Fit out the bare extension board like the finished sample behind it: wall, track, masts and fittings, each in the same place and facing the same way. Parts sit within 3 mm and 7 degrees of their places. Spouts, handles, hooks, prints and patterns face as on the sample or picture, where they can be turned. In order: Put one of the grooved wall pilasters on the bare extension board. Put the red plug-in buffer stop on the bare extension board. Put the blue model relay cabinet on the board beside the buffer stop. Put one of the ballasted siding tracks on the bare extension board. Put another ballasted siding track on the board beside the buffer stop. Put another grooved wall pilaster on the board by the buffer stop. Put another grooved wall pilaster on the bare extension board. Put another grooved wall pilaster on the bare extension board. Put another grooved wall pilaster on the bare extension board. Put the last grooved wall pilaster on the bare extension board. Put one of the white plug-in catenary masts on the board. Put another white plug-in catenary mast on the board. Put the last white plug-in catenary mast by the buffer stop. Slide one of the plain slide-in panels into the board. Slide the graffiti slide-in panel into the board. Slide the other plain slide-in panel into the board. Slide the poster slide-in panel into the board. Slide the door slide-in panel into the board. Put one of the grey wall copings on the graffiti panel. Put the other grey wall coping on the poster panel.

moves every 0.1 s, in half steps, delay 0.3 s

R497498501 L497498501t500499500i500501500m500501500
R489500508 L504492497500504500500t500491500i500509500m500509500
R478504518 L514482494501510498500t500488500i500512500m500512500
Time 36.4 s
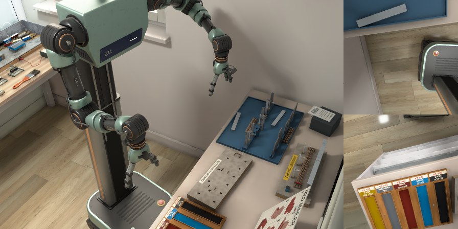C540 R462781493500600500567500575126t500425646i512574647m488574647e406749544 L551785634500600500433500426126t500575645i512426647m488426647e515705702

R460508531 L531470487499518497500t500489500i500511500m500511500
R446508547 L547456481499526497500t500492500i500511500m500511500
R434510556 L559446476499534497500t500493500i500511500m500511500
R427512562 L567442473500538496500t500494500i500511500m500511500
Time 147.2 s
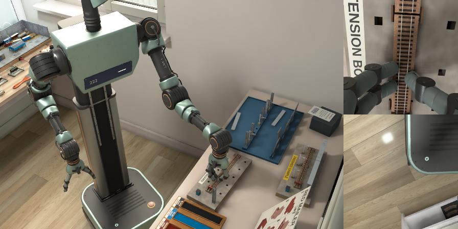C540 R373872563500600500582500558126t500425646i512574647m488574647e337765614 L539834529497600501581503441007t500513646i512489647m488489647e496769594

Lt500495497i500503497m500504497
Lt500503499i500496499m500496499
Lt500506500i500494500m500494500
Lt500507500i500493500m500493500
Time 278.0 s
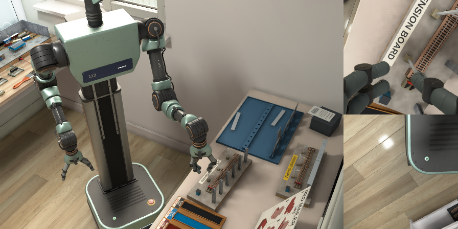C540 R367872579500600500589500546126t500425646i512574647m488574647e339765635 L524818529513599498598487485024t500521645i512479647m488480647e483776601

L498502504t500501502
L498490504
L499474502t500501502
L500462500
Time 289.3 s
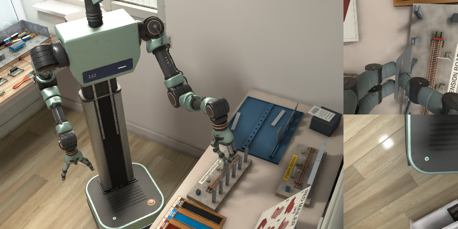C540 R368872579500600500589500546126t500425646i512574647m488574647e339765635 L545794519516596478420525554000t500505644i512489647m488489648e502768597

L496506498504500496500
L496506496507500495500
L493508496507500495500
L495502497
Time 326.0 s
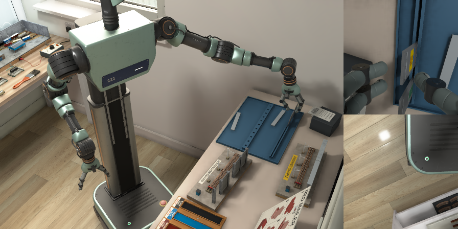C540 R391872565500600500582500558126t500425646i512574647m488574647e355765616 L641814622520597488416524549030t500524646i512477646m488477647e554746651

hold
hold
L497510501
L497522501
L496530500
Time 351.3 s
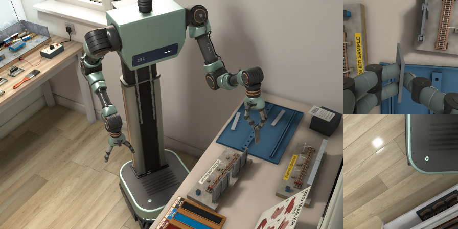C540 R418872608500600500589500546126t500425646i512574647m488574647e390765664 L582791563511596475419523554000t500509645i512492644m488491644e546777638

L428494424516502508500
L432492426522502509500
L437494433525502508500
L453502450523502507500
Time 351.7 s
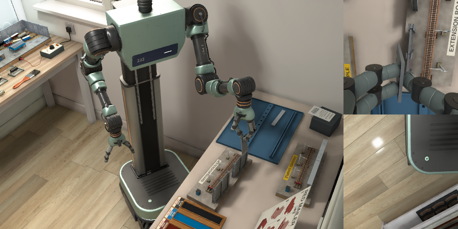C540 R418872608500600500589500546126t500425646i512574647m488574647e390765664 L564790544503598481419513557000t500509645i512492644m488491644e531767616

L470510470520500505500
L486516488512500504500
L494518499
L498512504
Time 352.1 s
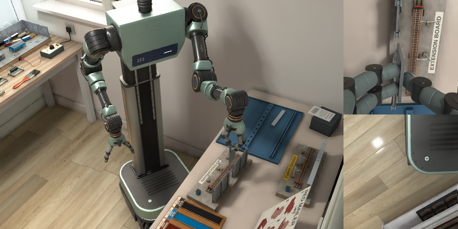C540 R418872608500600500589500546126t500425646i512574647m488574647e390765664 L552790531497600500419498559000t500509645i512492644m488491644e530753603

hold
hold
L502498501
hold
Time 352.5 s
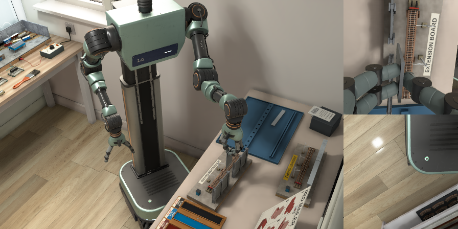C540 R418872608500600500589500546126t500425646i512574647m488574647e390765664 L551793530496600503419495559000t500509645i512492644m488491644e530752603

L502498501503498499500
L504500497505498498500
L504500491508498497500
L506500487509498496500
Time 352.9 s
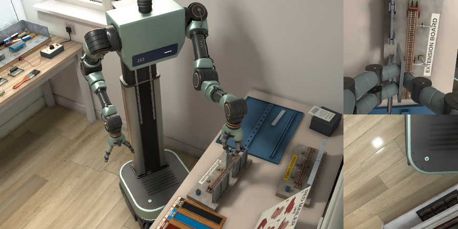C540 R418872608500600500589500546126t500425646i512574647m488574647e390765664 L551793530496600503419495559000t500509645i512492644m488491644e530752603

L507500490509498496500
L506500492509498496500
hold
hold
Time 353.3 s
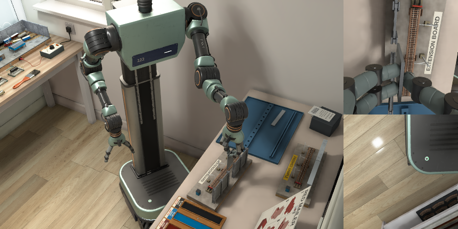C540 R418872608500600500589500546126t500425646i512574647m488574647e390765664 L552794528498600508418494557000t500509645i512492644m488491644e532747600

L499498502500500500500
hold
hold
hold
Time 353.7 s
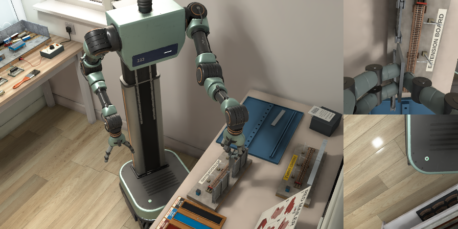C540 R418872608500600500589500546126t500425646i512574647m488574647e390765664 L553794527500599513418493556000t500509645i512492644m488491644e533742597

hold
hold
L502498505
hold
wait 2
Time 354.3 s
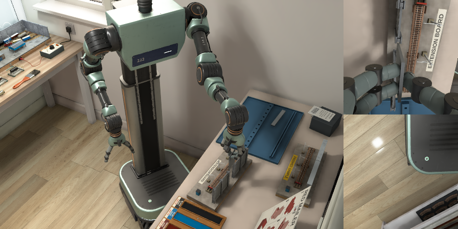C540 R418872608500600500589500546126t500425646i512574647m488574647e390765664 L553794527500599513418493556000t500509645i512492644m488491644e533741597

L499502502
L499506502
L499504502
L497502501
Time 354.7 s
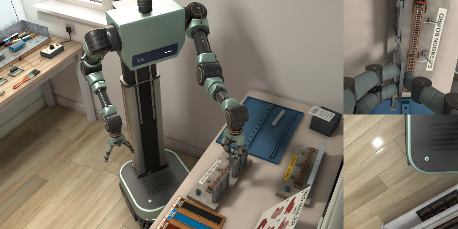C540 R418872608500600500589500546126t500425646i512574647m488574647e390765664 L553794527500599513418493556000t500509645i512492644m488491644e534741597

L497500501499500502500
L499502502
L502504505496500503500
L504506509494500504500
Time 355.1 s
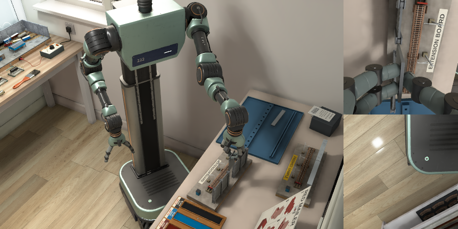C540 R418872608500600500589500546126t500425646i512574647m488574647e390765664 L552796527500599513418493556000t500509645i512492644m488491644e534741597

L504506509493500505500
L504506509493500505500
hold
hold
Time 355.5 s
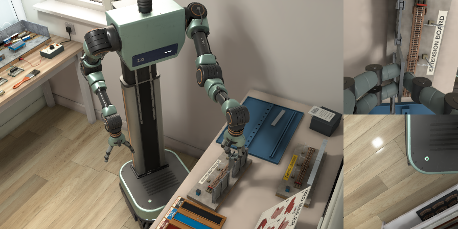C540 R418872608500600500589500546126t500425646i512574647m488574647e390765664 L553797528498600510418493556000t500509645i512492644m488491644e534744598

hold
L499498502
hold
L499498502
hold
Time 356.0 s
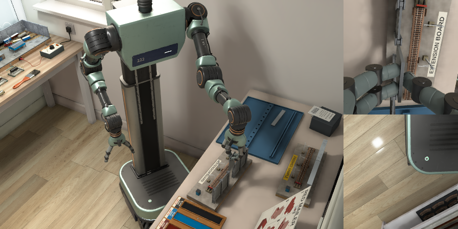C540 R418872608500600500589500546126t500425646i512574647m488574647e390765664 L553798528496600507418492557000t500509645i512492644m488491644e534747600

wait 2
L501510503499500502500
L502522505496500503500
L502534505
L501540503
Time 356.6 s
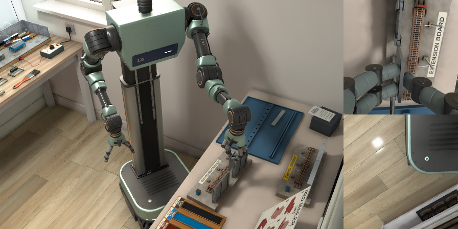C540 R418872608500600500589500546126t500425646i512574647m488574647e390765664 L553798528496600507418492557000t500509645i512492644m488491644e534747600

L501546503500498500500
L501548503
L501546503
L501538503
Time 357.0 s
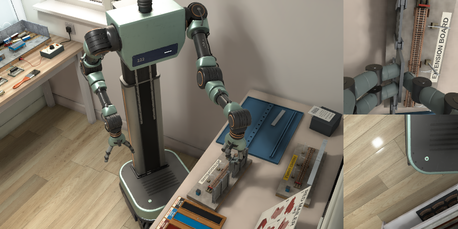C540 R418872608500600500589500546126t500425646i512574647m488574647e390765664 L554805528494600506418492557000t500509645i512492644m488491644e534749601

L501528503
L499518502
L498508504
hold
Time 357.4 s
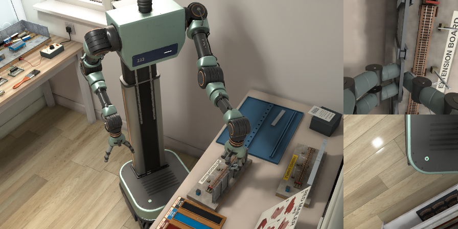C540 R418872608500600500589500546126t500425646i512574647m488574647e390765664 L554816529494600506418492556000t500509645i512492644m488491644e536748601

hold
hold
Lt500497499i500503499m500502499
Lt500501500i500501500m500501500
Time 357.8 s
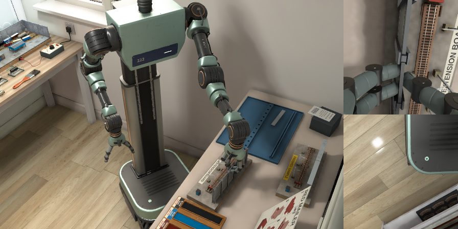C540 R418872608500600500589500546126t500425646i512574647m488574647e390765664 L554818529495600506418492556000t500509645i512492644m488491644e536748601

L499492502t500502500i500498500m500498500
L499482502t500503500i500497500m500497500
L499470502t500503500i500496500m500496500
L501462503t500508500i500493501m500493501
L501464503i500494502m500495502
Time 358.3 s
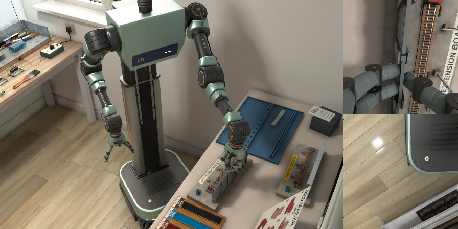C540 R418872608500600500589500546126t500425646i512574647m488574647e390765664 L554817529494600506418492556002t500510645i512491644m488491644e536748601

L499472502t500506500i500495502m500495502
Li500496501
L501494503i500497501m500498501
hold
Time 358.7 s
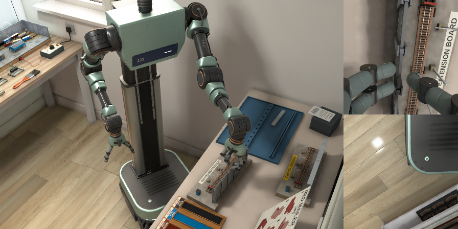C540 R418872608500600500589500546126t500425646i512574647m488574647e390765664 L554811529494600506418492556014t500517645i512485645m488485645e535749602

Lt500501500m500499500
L499496502t500502500i500498500m500498500
L499490502
L499484502m500498500
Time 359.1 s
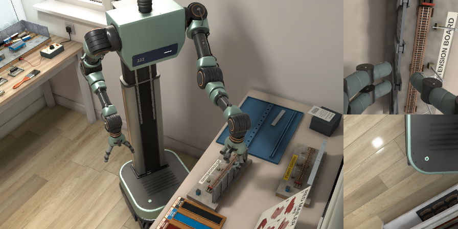C540 R418872608500600500589500546126t500425646i512574647m488574647e390765664 L554809529494600506418492556021t500519645i512481646m488482647e535749602

L499486502
hold
hold
hold
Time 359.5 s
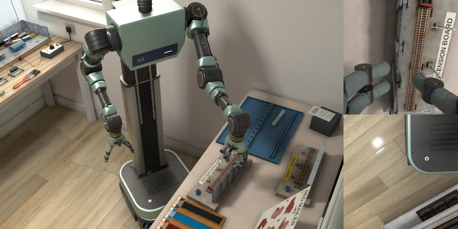C540 R418872608500600500589500546126t500425646i512574647m488574647e390765664 L554807528494600506418492556024t500521645i512480646m488480646e535749601

R499494502 L501494503
R499484502e500486500 L501484503e503484499
R501468503e501470498 L501468503e503466499
R501454503e500458500 L499452502e501456498
R499448502e499454502 L498446504e500456500
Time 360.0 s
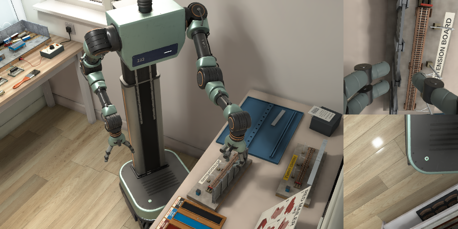C540 R418872608500600500589500546126t500425646i512574647m488574647e389765664 L554806528494600506418492556024t500521645i512480646m488480646e535749601

R499450502e499454502 L498448504e500456500
R500454500e500458500 L501454503e501454498
R500456500e500460500 L499456502e501456498
R499458502e500460500 L499458502e501458498
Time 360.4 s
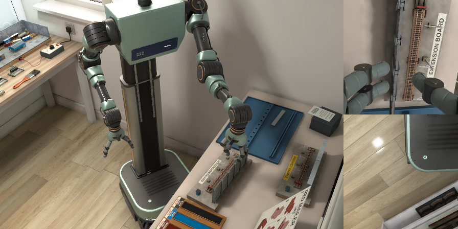C540 R418862608500600500589500546126t500425646i512574647m488574647e389757665 L554796528494600506418492556024t500521645i512480646m488480646e534741601

R501458503e500460500 L499458502e500458500
R501462503e501462498 L500460504e503458499
R499470502e503464495 L500468504e502458501
R499482502e503476495 L501482503e503470499
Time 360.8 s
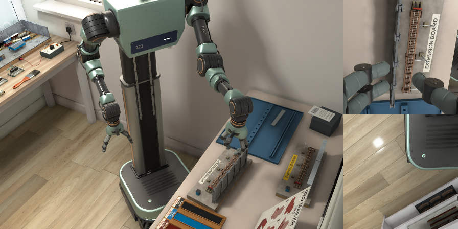C540 R418852608500600500589500546126t500425646i512574647m488574647e389748665 L554787528494600506418492556024t500521645i512480646m488480646e534732601

hold
hold
hold
hold
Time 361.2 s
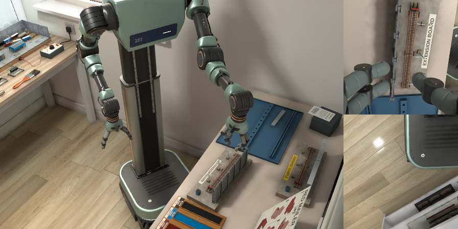C540 R418848608500600500589500546126t500425646i512574647m488574647e390740664 L554782529494600506418492556025t500521645i512480646m488480646e535724601

L509502518
L519508534
L533514550
L543518562498500499500
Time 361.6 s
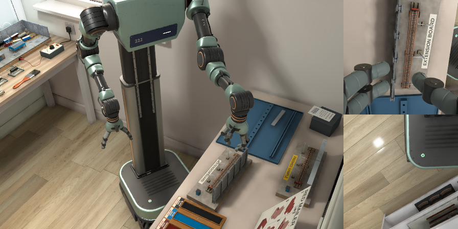C540 R418848608500600500589500546126t500425646i512574647m488574647e390740664 L554782529494600506418492556025t500521645i512480646m488480646e535724601

L552524575
L554526580498502499500
L557526584499502497500
L557526584
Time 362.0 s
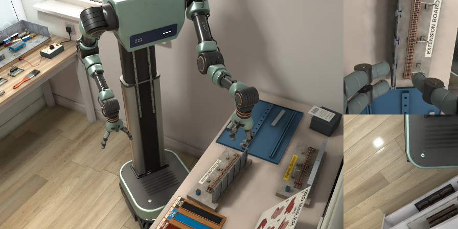C540 R418848608500600500589500546126t500425646i512574647m488574647e390740664 L563787542495600505418493556025t500521645i512480646m488480646e536737612

L557526584498500499500
L557526584498500499500
L557526584
L556526581499500497500
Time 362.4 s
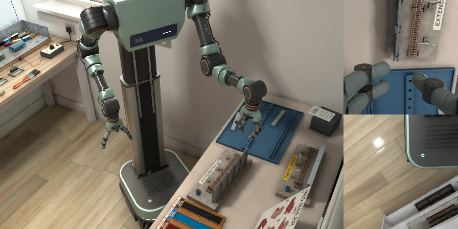C540 R418847608500600500589500546126t500425646i512574647m488574647e390740664 L575793559496600504418495557025t500521645i512480646m488480646e542748627

L557528582
L556526581498502499500
L557526584
L557526584498500499500
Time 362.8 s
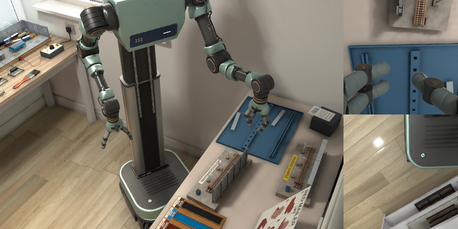C540 R418847608500600500589500546126t500425646i512574647m488574647e390741664 L588799577498600503418496557025t500521645i512480646m488480646e551753644

L556526581499500497500
L556526581499500497500
L555526583
L554524580498500499500
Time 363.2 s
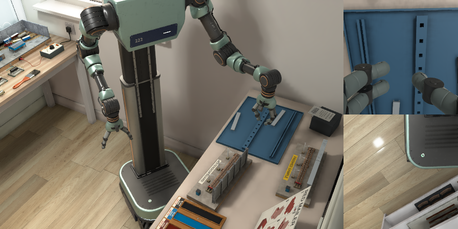C540 R418847608500600500589500546126t500425646i512574647m488574647e390741664 L599804592498600502418498558025t500521645i512480646m488480646e559753657

L556526581496502498500
L556526581
L557526584499500497500
L556524581499500497500
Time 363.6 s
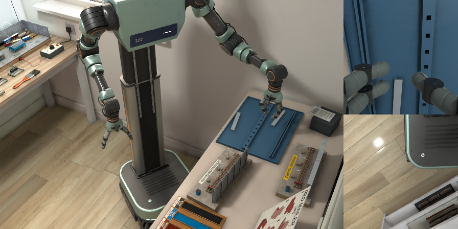C540 R418847608500600500589500546126t500425646i512574647m488574647e390740664 L611810610499600501418499558025t500521645i512480646m488480646e567748674

L550522574
L542520563
L533516550499500497500
R498500499 L523510538
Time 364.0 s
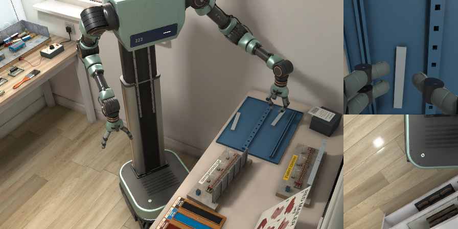C540 R418847608500600500589500546126t500425646i512574647m488574647e390740664 L624816627500600500419501558025t500521645i512480646m488480646e574741686

L511504519
hold
hold
L498496499
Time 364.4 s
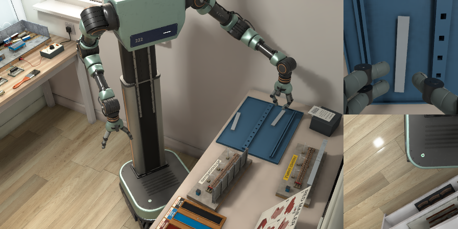C540 R418847608500600500589500546126t500425646i512574647m488574647e390740664 L631819637501600499419502558025t500521645i512480646m488480646e576737691

L498500499
L498514499
L498532499
L498554499
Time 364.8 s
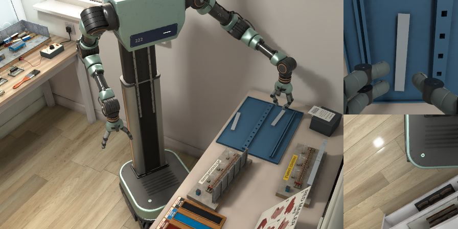C540 R418847608500600500589500546126t500425646i512574647m488574647e390741664 L631820637501600499419502558025t500521645i512480646m488480646e577736691

L498566499
L496562498500500500500
L498550499
L498534499
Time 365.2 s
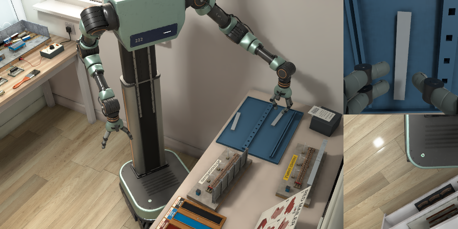C540 R418847608500600500589500546126t500425646i512574647m488574647e390741664 L631828637501600499419501558025t500521645i512480646m488480646e575740687

L497526501
L497512501
hold
hold
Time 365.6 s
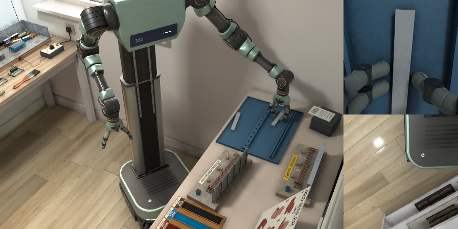C540 R418847608500600500589500546126t500425646i512574647m488574647e390741664 L631839637501600499419501558025t500521645i512480646m488480646e572744678

Lt500501501
Lt500498501i500504500m500504500
Lt500497501
Lt500496500i500504500m500505500
L500504500t500495500i500504500m500505500
